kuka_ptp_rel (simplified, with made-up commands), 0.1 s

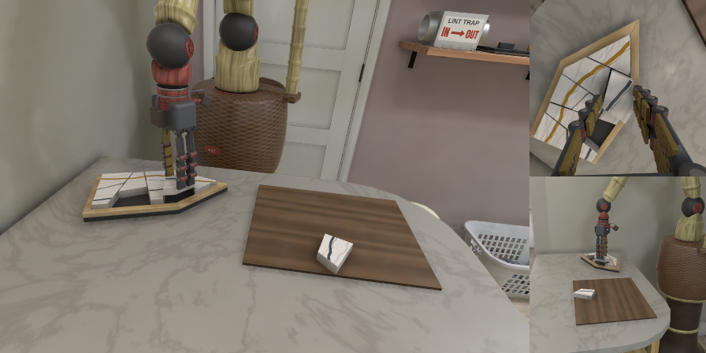R joints -12 15 37 97 -1 32 31, 535 110 81, 0 -1 -100, 31 95 -1, 51. Torso joints 296. Base. Camera 1044 516 432, -82 -30 -48, -39 92 9

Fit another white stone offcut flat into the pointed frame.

PTP_REL {A1 0.03, A2 0.16, A3 0.07, A4 -0.07, A5 0.00, A6 -0.15, A7 -0.03}
GRIP(45.6)
